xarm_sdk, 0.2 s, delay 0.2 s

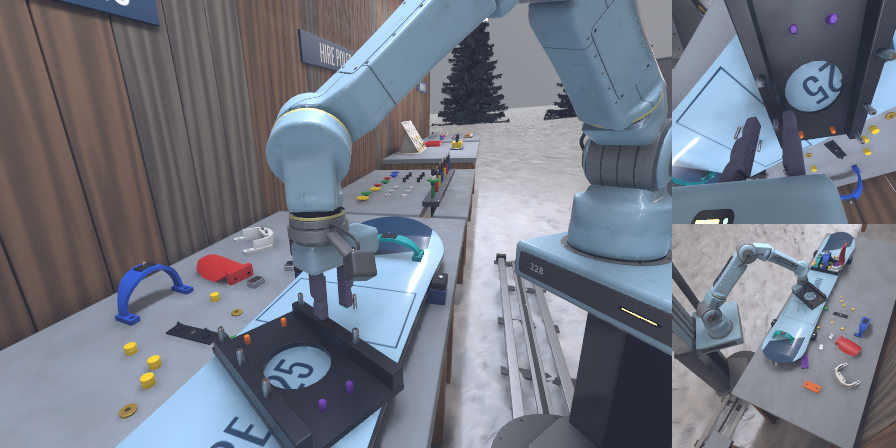R 642 73 110, 2 2 -100, 92 39 2, 28. Base. Camera 715 425 325, -25 -92 -30, -96 28 -7
arm.set_servo_cartesian([641.7, 72.8, 109.8, 178.7, -0.9, 113.0])
arm.set_gripper_position(325)
base.move(0.0, 0.0, 0.0)

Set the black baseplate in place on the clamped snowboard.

arm.set_servo_cartesian([641.3, 73.3, 100.0, 179.0, -0.8, 113.3])
base.move(0.0, -0.1, 0.0)
